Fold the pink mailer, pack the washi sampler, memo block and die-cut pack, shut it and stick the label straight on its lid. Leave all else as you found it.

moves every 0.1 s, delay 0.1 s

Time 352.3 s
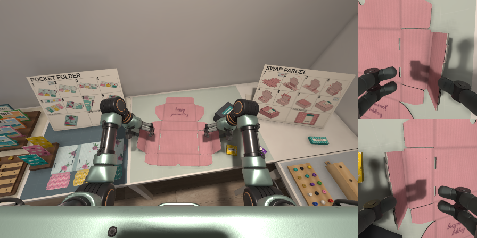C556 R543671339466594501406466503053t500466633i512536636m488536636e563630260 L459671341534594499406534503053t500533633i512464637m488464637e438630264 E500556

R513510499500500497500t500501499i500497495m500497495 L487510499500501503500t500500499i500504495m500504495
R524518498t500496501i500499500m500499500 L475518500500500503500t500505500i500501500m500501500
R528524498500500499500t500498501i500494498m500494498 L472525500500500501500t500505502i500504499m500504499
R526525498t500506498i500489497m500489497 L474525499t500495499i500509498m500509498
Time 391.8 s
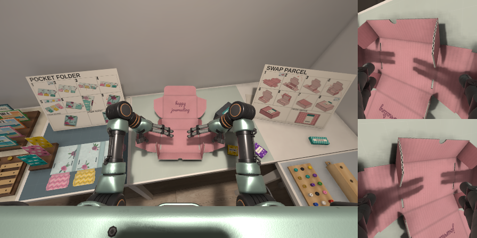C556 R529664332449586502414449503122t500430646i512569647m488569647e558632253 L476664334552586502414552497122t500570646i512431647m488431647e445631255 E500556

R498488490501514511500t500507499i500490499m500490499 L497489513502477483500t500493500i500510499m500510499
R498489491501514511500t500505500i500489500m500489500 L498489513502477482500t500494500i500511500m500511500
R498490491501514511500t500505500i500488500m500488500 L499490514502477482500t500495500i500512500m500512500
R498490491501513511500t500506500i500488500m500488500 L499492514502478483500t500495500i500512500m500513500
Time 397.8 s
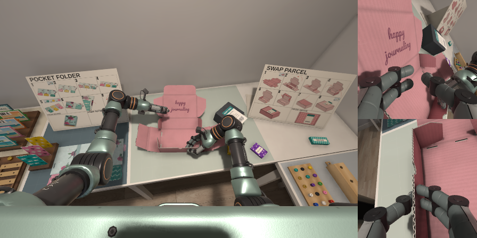C556 R514677323429569483501524597000t500493645i512505645m488510646e555632252 L484658368588546510543430443011t500515645i512487646m488487646e435619282 E500556

hold
hold
hold
L499508501499500500500
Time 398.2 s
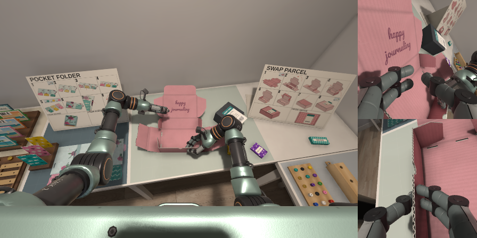C556 R514677323429569484501524597000t500493645i512505645m488510646e555632253 L484658368588546510543430443011t500515645i512487646m488487646e435619283 E500556

Ri500483491m500476488 L498517501498500501500
L498521501498500501500
L499520500498499501500
L499515495500499500500
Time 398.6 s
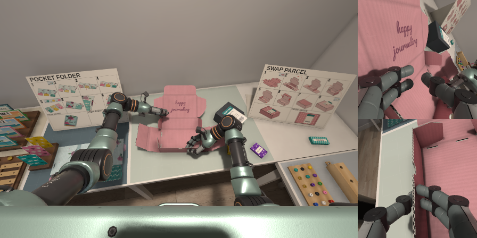C556 R514677323429569484501524597000t500493645i512505645m488510646e555632253 L483664368588547509544429444011t500515645i512487646m488487646e435617285 E500556

L500509488503500499500
L499502483509503497500
L499498482516504495500
L499498481519505494500
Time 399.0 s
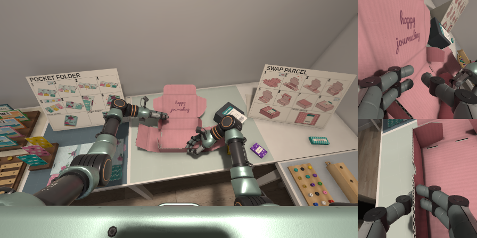C556 R514677323429569484501524597000t500493645i512505645m488510646e555632252 L483667364589544511541433438011t500515645i512487646m488487646e435620282 E500556

L500498480520505493500
L500500481520505493500
L500501481520505493500
L499502480520505493500
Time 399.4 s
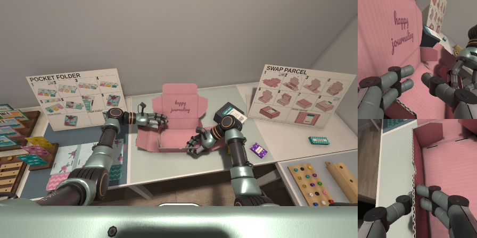C556 R514677323429569484501524597000t500493645i512505645m488510646e555632253 L482666358594532516530451418011t500515645i512487647m488487646e432625273 E500556

L499504480520505494500
L500506480520505494500
L500507480520506494500
L499508481519506495500
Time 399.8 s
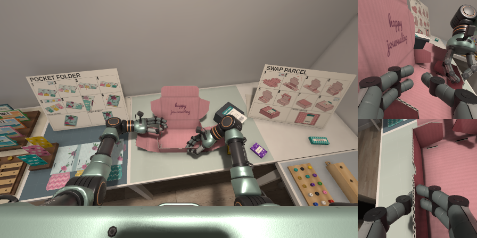C556 R514677323429569484501524597000t500493645i512505645m488510646e555632253 L482667350597518516520475405011t500515645i512487646m488487646e431627267 E500556

L499510482519507496500
L500512482519507497500
L501512484518505498500
L501511489515503500500
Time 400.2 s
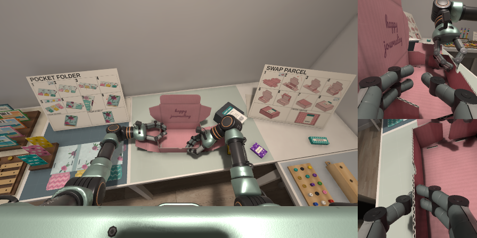C556 R514677323429569484501524597000t500493645i512505645m488510646e555632253 L482670344599510511511503401011t500515645i512487646m488487646e430627267 E500556

Rt500521487i500488494m500481491 L502509494510501500500m500499501
Rt500508497i500496499m500493498 L503507497505500500500
Rt500499500i500501500m500501500 Lm500501500
R500499500t500498500i500502500m500502500
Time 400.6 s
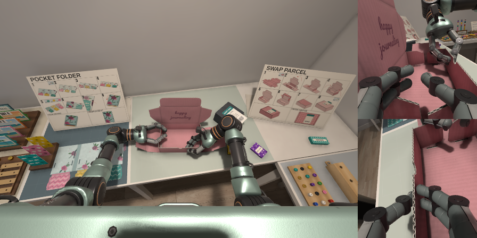C556 R514677323429569484501524597000t500493646i512506646m488510646e555632253 L482671343599509511509517402011t500514645i512487646m488485647e431627267 E500556

R499498500t500497500i500503500m500503500 Lm500502499
Rt500496500i500504500m500504500 Lm500502499
R500497500t500488499i500511500m500511500 Lm500502499
R505495501m500509500 Lm500502499
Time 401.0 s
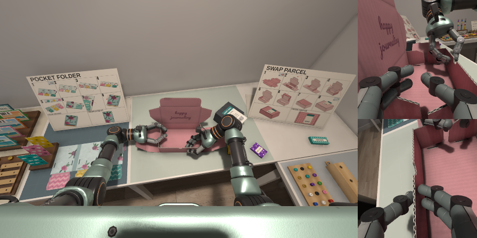C556 R514676323429569484501524597006t500489646i512510646m488514646e555632254 L482671343599510511509516402011t500514645i512487646m488486647e431627267 E500556

R511492502t500492500i500508501m500505501 Lt500501501
R518485504m500500501 Lm500502500
R523479506501500500500t500504501i500497501m500497501 Lt500502501
R527477506509498500500t500505500i500495500m500494500
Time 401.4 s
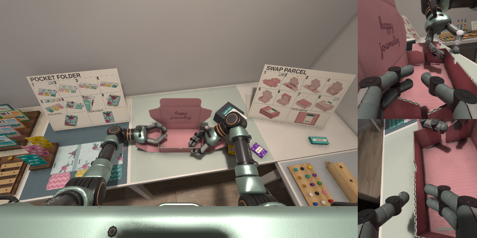C556 R519672324429569484501524597024t500479645i512519647m488521647e559632254 L482671343599510511509516402011t500514646i512487646m488486646e431627267 E500556

R528478504518497499500t500505500m500494500
R526482502527496498500t500503499m500496499 Lt500501500
R525484501533495497500t500512496i500491497m500491497
R523487501535494497500t500504499i500497499m500496499
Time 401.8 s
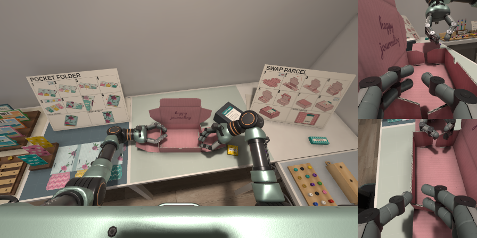C556 R530664326432573502497495600013t500485645i512514646m488515647e569632249 L482671343599510511509516402011t500515646i512487646m488486647e431627267 E500556

R523488501536494498500t500510496i500492497m500491497
R523488501537494498500t500495502i500503501m500502501
R523489501537494497500t500495502
R522490502536494497500i500505502 Lt500501499m500502499
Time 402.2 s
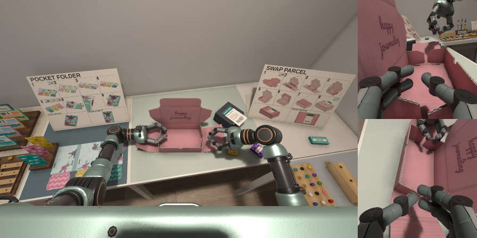C556 R540658328433567533487446583002t500491643i512509645m488509645e585629232 L482671343599510511509516402011t500515646i512487646m488486647e431627267 E500556

R522492504535494498500
R525495508530489496500
R528501513523483494500
R530507521514475491500 Lt500502501
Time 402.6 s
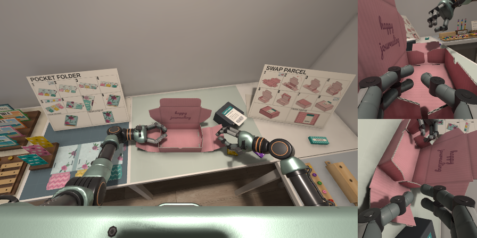C556 R550655330430551550474417549010t500486645i512513646m488513646e600621222 L482671343599510511509516402010t500514645i512487647m488487646e431627268 E500556

R531513525507469488500
R531515528503466486500 Lm500501500
R530517528502466485500
R525521524502469486500
